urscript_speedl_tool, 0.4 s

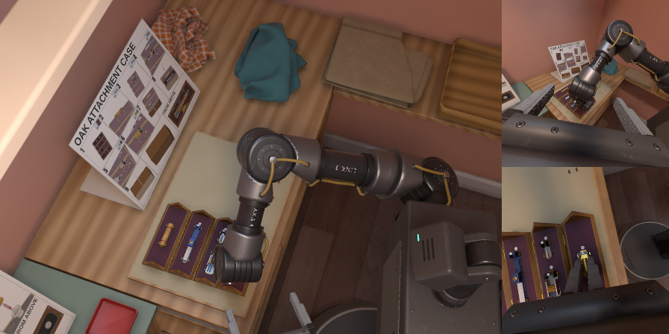R 0 1420 517, 13 92 38, 95 0 -32, 10. L 38 1051 287, -29 37 88, 96 8 28, 110. Camera 1461, 1 88 48, 100 -2 0

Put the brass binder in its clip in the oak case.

speedl(in_tool([-0.004, 0.001, 0.012, 0.00, 0.00, 0.00]), a=5) # right
rq_move(255) # right
speedl(in_tool([0.000, 0.000, 0.000, 0.00, 0.00, 0.00]), a=5) # left
rq_move(0) # left
